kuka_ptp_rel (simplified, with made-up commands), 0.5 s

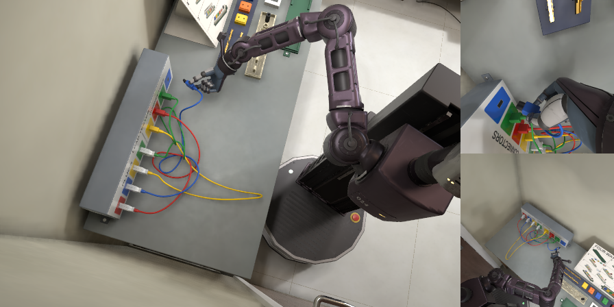R joints 76 147 -112 102 -39 22 -46, 88 -630 890, 82 -56 -15, -3 22 -98, 8, tips 13 25 104, 13 53 105, 5 38 53, -9 35 47, -18 35 43. Torso joints 590. Base. Camera 474 -284 1915, -26 -11 -96, -59 80 6

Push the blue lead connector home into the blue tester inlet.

PTP_REL {A1 15.34, A2 -3.33, A3 -3.00, A4 -20.12, A5 12.18, A6 19.61, A7 -34.84}
GRIP(0.0)
SET_torso({t1 -1.9})
